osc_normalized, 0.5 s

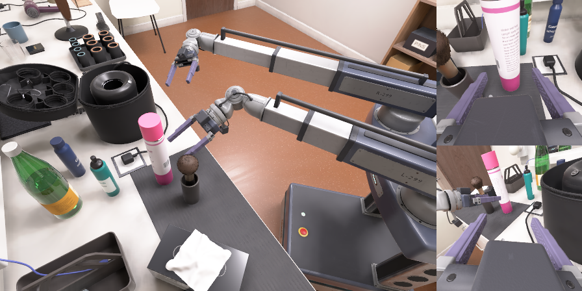R 852 -112 936, -2 98 -21, 93 -6 -36, 80. L 766 153 887, 62 67 -42, 73 -68 0, 80. Camera 548 601 1474, 13 -63 -76, -97 -23 2

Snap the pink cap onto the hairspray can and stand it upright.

[0.000, -0.001, 0.000, 0.000, 0.000, 0.000, -0.99, -0.087, -0.095, 0.002, 0.000, 0.000, 0.000, -1.00]
